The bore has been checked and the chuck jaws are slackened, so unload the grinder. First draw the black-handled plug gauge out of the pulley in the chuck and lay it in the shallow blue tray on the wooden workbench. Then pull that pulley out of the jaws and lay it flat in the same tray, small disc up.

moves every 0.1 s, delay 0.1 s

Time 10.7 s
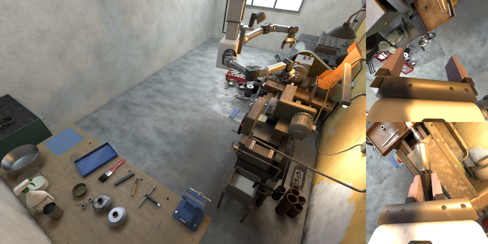C544 R737711612549584523543500410021e636682579 L780695738501600497403501477094e738665808

B495457449
B495453446
B497449444
B500445441
B503441439
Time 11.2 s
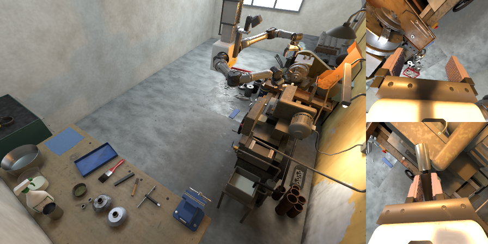C544 R699711572552584514525500403021e594682559 L766695687501600497400501496094e738665763

B505438436
B508436435
B512434433
B516432432
B520430431
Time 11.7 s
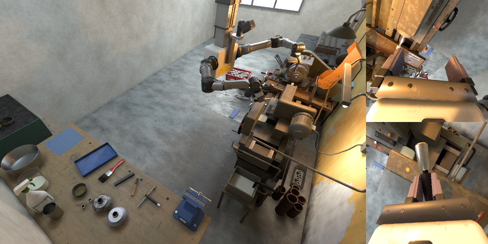C544 R646711525554584501501500400021e541682538 L738695621500600497402500520094e730665702

B524429430
B528430429
B532432429
B535432428
B539434428
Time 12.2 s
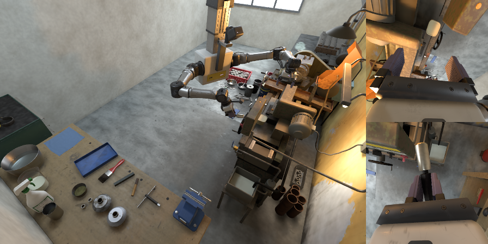C544 R582711482553584487475500403021e484682522 L696695551499600497411501545094e709665631

B543438429
B545441430
B547444431
B549449431
B549453432
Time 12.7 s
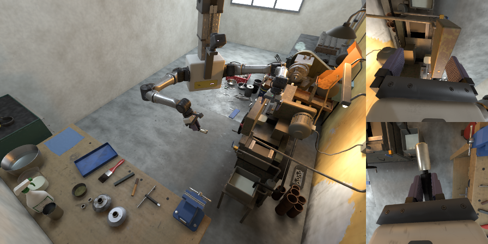C544 R516711450547584473451500413021e432682515 L644695486498600497426500567094e678665561

B549457434
B549462436
B549466439
B547470441
B545474443
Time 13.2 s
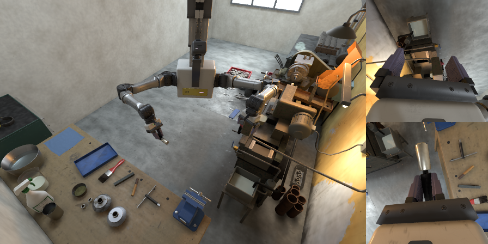C544 R459711432539584463431500428021e393682516 L592695437498600498444501583094e642665500

B543478445
B540482449
B537485452
B535487455
B532489458
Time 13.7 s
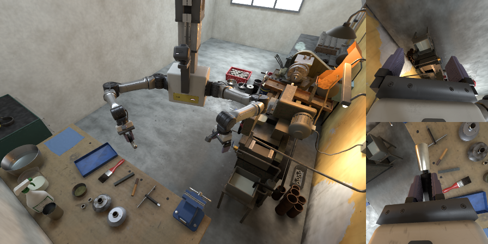C544 R416711427531584456418500443021e368682522 L547695405497600498462501592094e610665458

B528492462
B525494466
B522495469
B519496473
B516497477
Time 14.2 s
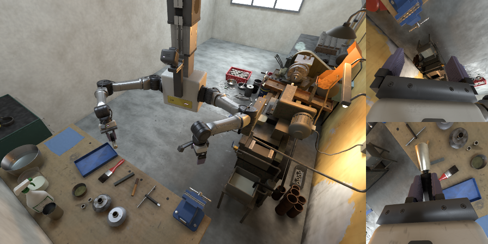C544 R390711429525584452411500455021e356682529 L517695388497600499475501597094e586665432

B513498481
B510499485
B507499489
B504499494
hold
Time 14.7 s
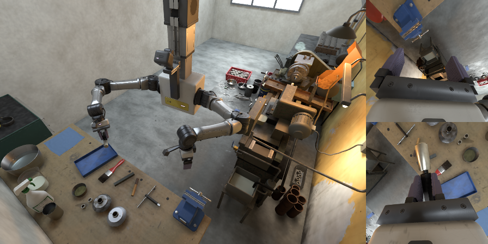C544 R379711431521584450408500461021e351682533 L502695382497600499481501598094e574665421

hold
hold
hold
R499500500
R494506501500502500500
